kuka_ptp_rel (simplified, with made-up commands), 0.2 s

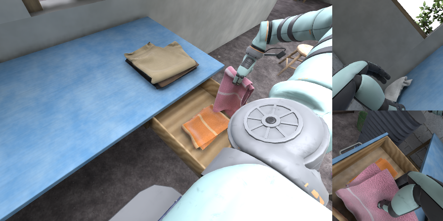R joints 70 112 -110 74 -59 84 19, 240 -657 902, 0 -27 -96, 0 96 -27, 5, tips 14 31 103, 18 48 105, 5 49 104. L joints 14 47 -3 130 38 -64 59, 514 271 992, 57 -17 -81, -82 0 -57, 55, tips 12 -5 104, 18 -73 105, 4 -73 105. Torso joints 241. Base. Head -43 49. Camera 114 -55 1357, 38 -45 -81, -68 -73 9

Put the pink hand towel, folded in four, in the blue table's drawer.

R: PTP_REL {A1 -0.05, A2 1.23, A3 0.39, A4 4.98, A5 -0.08, A6 -4.66, A7 4.33}
R: GRIP(0.0)
L: GRIP(54.4)
